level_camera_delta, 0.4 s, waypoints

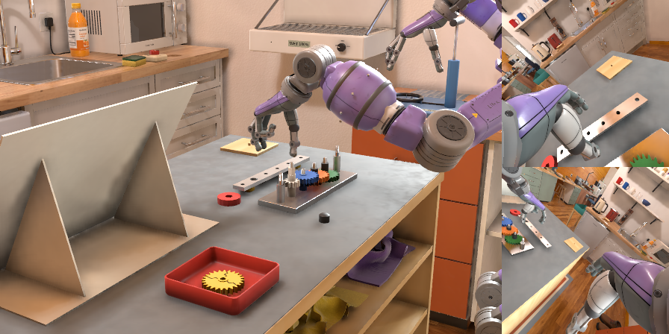R 396 274 1624, 0 100 0, -95 0 32, 96, tips 15 -12 123, 21 106 124, 4 106 125, -13 107 122. L 53 411 1403, 0 100 0, 79 0 -62, 70, tips 15 -4 124, 24 -89 125, 6 -89 125, -10 -40 66. Base. Camera 489, 0 31 95, 100 1 0

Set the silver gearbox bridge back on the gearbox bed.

R500500500 L494526512500496501501t500500500i500500500m500500500r500500499 B500500500
